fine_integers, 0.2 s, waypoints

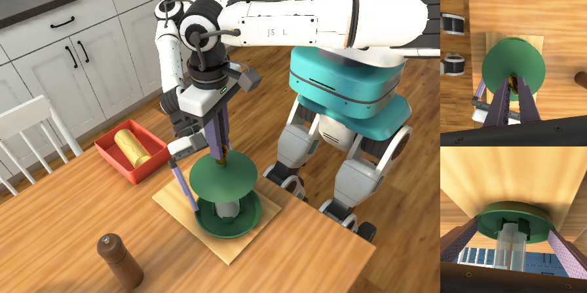R 506 -25 798, 15 70 -69, -98 20 -1, 128. L 514 14 991, 0 0 -100, 96 26 0, 14. Base. Camera 787 379 1450, -43 -57 -70, -74 67 -9
50632,-2484,79845,-15389,18901,6478,12797,51363,1396,99148,-19049,-24978,-34,1407,0,0,0

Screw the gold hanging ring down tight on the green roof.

50524,-2561,79070,-15439,19004,6428,12800,51345,1344,99073,-19207,-24828,-4,0,-10,0,3
